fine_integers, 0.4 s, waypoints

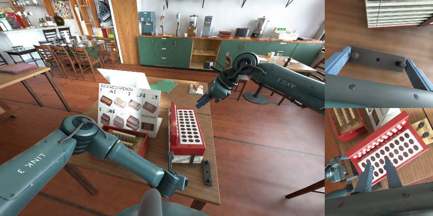R 518 -195 329, 23 44 -87, 88 -47 -1, 26. L 363 -72 28, 46 -18 -87, -39 -92 -1, 110. Base. Head -4 38. Camera 115 -6 630, 78 -6 -62, -7 -100 0
51817,-19542,32864,-23985,-14386,-6380,2594,36251,-7154,2797,28919,-5988,7660,10960,0,0,0,-734,6660

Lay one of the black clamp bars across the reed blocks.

51819,-19543,32869,-23985,-14386,-6382,2594,36308,-7059,2796,28921,-5987,7660,6000,12,7,1,-734,6660
